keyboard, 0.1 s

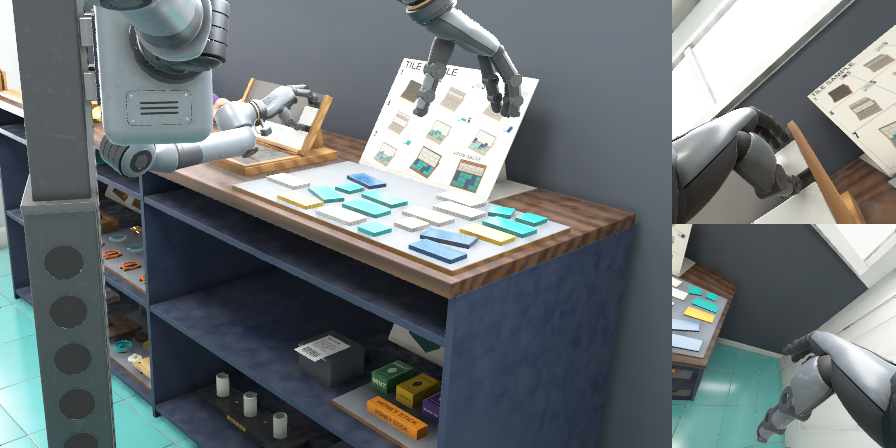R 176 195 1068, 0 100 -1, 96 0 28, 96, tips 17 -13 122, 29 106 123, 6 107 125, -18 107 121. L -66 401 2031, 64 50 58, -39 86 -32, 54, tips 16 -11 124, 27 -82 125, 6 -82 125, -13 -42 57. Base. Camera 528, 1 33 95, 100 -3 0

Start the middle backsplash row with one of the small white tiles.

L> a1 r2 s3 z2
